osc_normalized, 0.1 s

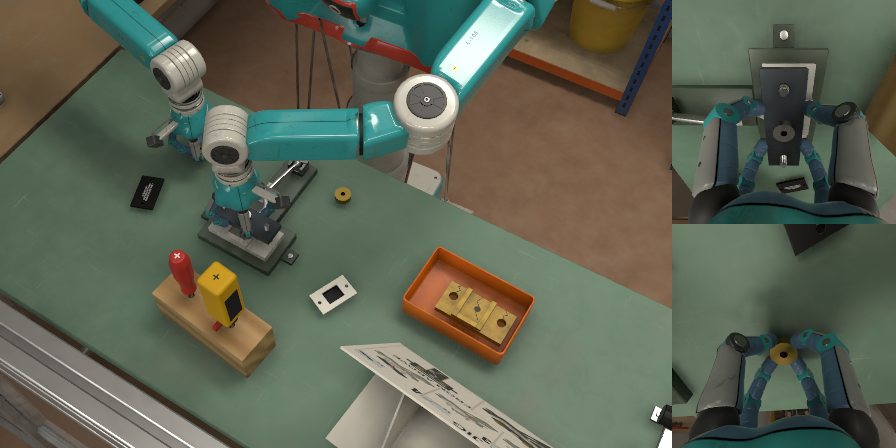R 402 -180 18, 1 0 -100, -81 -58 0, 24, tips 0 -19 122, 19 0 122, 0 18 122, -19 0 122. L 513 -4 62, 0 0 -100, 74 67 0, 54, tips 0 33 122, 34 0 123, 0 -34 123, -33 0 123. Base. Camera 1050 482 1130, -47 -27 -84, -48 88 -2

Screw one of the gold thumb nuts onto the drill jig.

[0.000, 0.000, 0.000, 0.000, 0.000, 0.000, 0.86, 0.000, 0.000, 0.000, 0.000, 0.000, 0.000, 0.000, 0.000, 0.000, 0.000, 0.000, 0.000, 0.000, 0.000, 0.000, 0.000, 0.000, 0.000, 0.12, 0.000, 0.087, 0.020, 0.124, -0.013, 0.032, -0.013, -0.117, 0.032, -0.118, -0.013, 0.032, 0.000, 0.000, 0.000]
